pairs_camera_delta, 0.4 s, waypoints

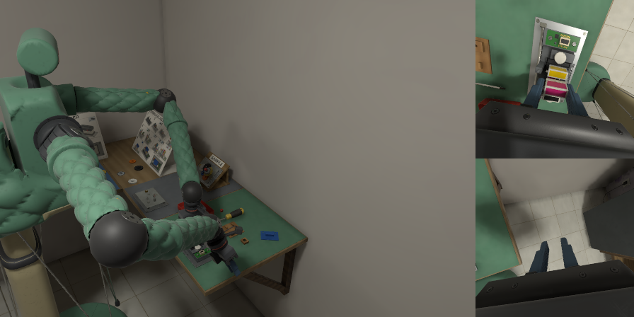R -12 403 1324, 41 83 38, 52 13 -84, 25. L -197 320 1616, -4 87 49, -81 26 -53, 42. Base. Camera 1177, 4 -87 -49

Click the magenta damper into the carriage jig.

R: position x=+0 y=+0 z=+1 grip=-1 | L: position x=-3 y=+20 z=+13 rotation rx=+0.0 ry=-0.1 rz=-0.2 grip=-10 | base forward=+0 left=+0 turn_left=+0.0
